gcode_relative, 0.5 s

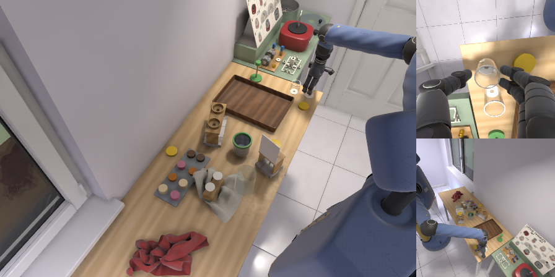R 792 -733 61, 0 0 -100, -31 95 0, 58, tips 0 -41 176, 15 39 178, -15 39 178. Base. Camera 27 481 1294, 51 -34 -79, -56 -83 0

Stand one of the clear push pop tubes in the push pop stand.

G91 G1 X-0.1 Y-0.5 Z-1.6 A0.0 B0.0 C0.0 S50.4
M100 (thumb) 0.0 1.8 0.0
M100 (index) 0.0 -1.6 0.0
M100 (middle) 0.0 -1.6 0.0
